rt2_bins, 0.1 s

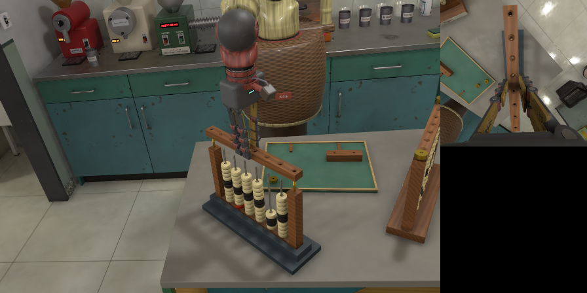R 776 -119 274, -2 0 -100, 70 -72 -1, 25. Base. Camera 1549 -79 781, -83 -12 -54, -6 99 -12

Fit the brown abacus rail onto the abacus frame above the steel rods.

0 128 128 127 128 128 128 229 128 128 128
